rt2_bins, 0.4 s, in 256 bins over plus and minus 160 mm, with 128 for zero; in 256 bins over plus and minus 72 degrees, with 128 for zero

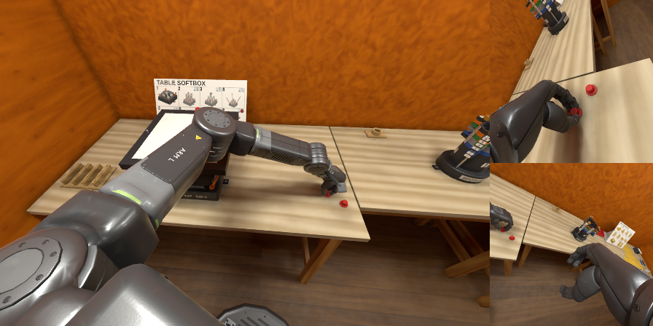R 416 -318 1140, 0 0 -100, 100 0 0, 50, tips 15 14 125, 24 79 125, 6 79 125, -10 40 66, -21 39 60. L 591 -3 820, 0 0 -100, -79 61 0, 10, tips 15 -32 124, 24 -57 126, 6 -57 125, -10 -41 61, -21 -40 55. Base. Head 30 43. Camera 80 40 1395, 60 37 -71, 50 -86 -2

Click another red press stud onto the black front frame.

0 128 128 128 128 128 128 122 128 128 128 128 128 128 128 128 128 128 128 128 128 128 128 125 132 169 128 128 128 255 128 128 128 128 129 128 128 128 128 128 128 126 128 127 126 128 128 128 128 128
